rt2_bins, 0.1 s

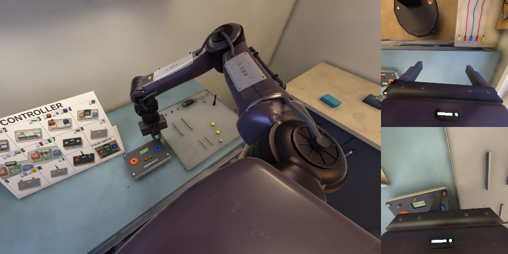R 505 -236 51, 0 0 -100, -33 -94 0, 14. L 338 279 232, 0 0 -100, 24 97 0, 110. Base. Head -46 52. Camera 108 -54 648, 43 -45 -78, -72 -70 0

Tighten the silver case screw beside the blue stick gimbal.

0 128 128 128 128 127 173 222 128 128 128 128 128 128 0 128 128 128 128 128
